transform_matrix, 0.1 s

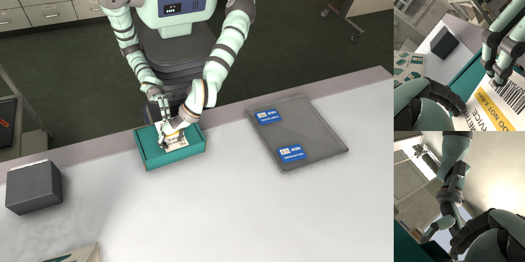R 487 -179 871, 94 -5 -34, 34 -2 94, 18, tips 12 23 104, 18 54 105, 3 53 105. L 566 -186 857, 5 0 -100, -13 99 -1, 36, tips 13 -15 104, 18 -63 105, 4 -63 105. Base. Camera 1017 -295 1541, -55 23 -81, 35 94 3
right matrix: 0.051 0.338 0.940 0.487 0.999 -0.016 -0.048 -0.179 -0.001 0.941 -0.338 0.871; gripper: 0.018; thumb: 0.012 0.023 0.104; index: 0.018 0.054 0.105; middle: 0.003 0.053 0.105
left matrix: -0.991 -0.127 0.047 0.566 -0.127 0.992 -0.004 -0.186 -0.046 -0.010 -0.999 0.857; gripper: 0.036; thumb: 0.013 -0.015 0.104; index: 0.018 -0.063 0.105; middle: 0.004 -0.063 0.105
base: 0.000 0.000 0.000

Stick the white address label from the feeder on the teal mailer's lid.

right matrix: 0.050 0.340 0.939 0.468 0.999 -0.017 -0.047 -0.180 0.000 0.940 -0.341 0.870; gripper: 0.023; thumb: 0.013 0.018 0.104; index: 0.018 0.053 0.105
left matrix: -0.990 -0.129 0.048 0.567 -0.129 0.992 0.008 -0.185 -0.048 0.001 -0.999 0.852; gripper: 0.038; thumb: 0.013 -0.015 0.105; index: 0.018 -0.067 0.106; middle: 0.004 -0.065 0.106
